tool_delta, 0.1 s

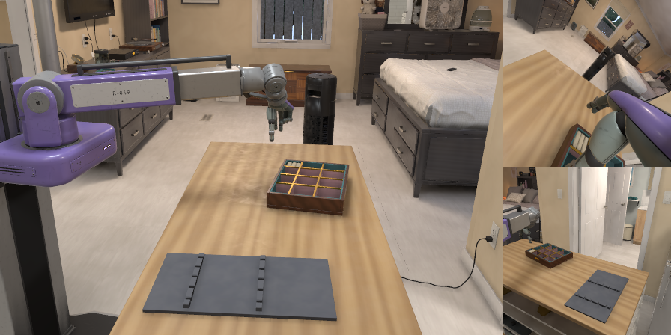R 80 449 1515, 1 100 1, 24 -1 97, 93, tips 15 -10 122, 24 103 119, 7 105 123, -8 31 78, -18 32 70. Base. Camera 618, 0 35 94, 100 0 0

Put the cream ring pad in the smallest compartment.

R516489491500501500500t500500500i500501500m500500500r500500499l500500501 B500500500
